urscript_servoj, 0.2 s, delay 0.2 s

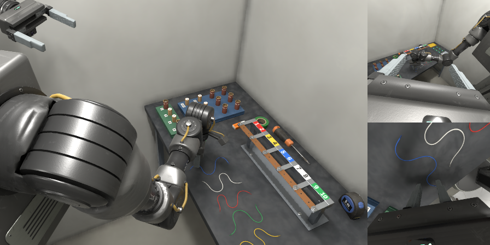R joints 20 3 4 81 6 -100 76, 535 -313 40, 0 0 -100, -100 -7 0, 36. L joints 56 29 -24 114 -75 20 -113, 466 54 501, -10 -96 -27, -99 13 -9, 110. Torso joints 934. Camera -110 -425 813, 72 18 -67, 25 -97 0
servoj([0.3444, 0.0464, 0.0701, 1.4051, 0.1014, -1.7527, 1.3218]) # right
rq_move(172) # right
servoj([0.9843, 0.5087, -0.4117, 1.9868, -1.3075, 0.3458, -1.9662]) # left
rq_move(0) # left
set_torso([0.934])

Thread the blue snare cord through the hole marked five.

servoj([0.3515, 0.0423, 0.0800, 1.3196, 0.1022, -1.6741, 1.3123]) # right
rq_move(204) # right
